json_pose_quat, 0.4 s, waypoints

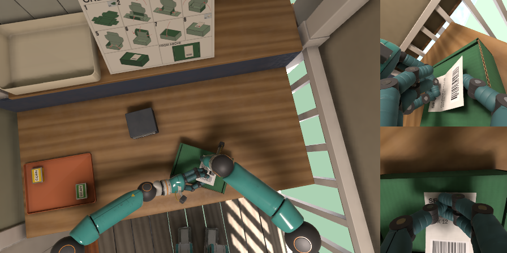R 602 2 86, 6 9 -99, -27 -96 -10, 0, tips 0 -4 144, 12 1 145, -12 2 145. L 533 26 116, 21 -93 -32, -64 11 -76, 38, tips 0 32 145, 12 -22 146, -12 -23 147. Base. Camera 601 95 1089, 14 -1 -99, 2 -100 1
{"right": {"position": [0.602, 0.002, 0.086], "rotation": [0.048, -0.989, 0.136, -0.024], "gripper": 0.000, "thumb": [0.000, -0.004, 0.144], "index": [0.012, 0.001, 0.145], "middle": [-0.012, 0.002, 0.145]}, "left": {"position": [0.533, 0.026, 0.116], "rotation": [0.123, 0.342, -0.736, 0.572], "gripper": 0.038, "thumb": [0.000, 0.032, 0.145], "index": [0.012, -0.022, 0.146], "middle": [-0.012, -0.023, 0.147]}, "base": [0.000, 0.000, 0.000]}

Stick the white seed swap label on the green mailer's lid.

{"right": {"position": [0.602, 0.000, 0.077], "rotation": [0.045, -0.989, 0.137, -0.022], "thumb": [0.000, 0.006, 0.140], "index": [0.012, -0.005, 0.142], "middle": [-0.012, -0.004, 0.143]}, "left": {"position": [0.530, 0.026, 0.116], "rotation": [0.125, 0.342, -0.735, 0.571], "gripper": 0.034, "thumb": [0.000, 0.028, 0.146], "index": [0.012, -0.023, 0.146]}}
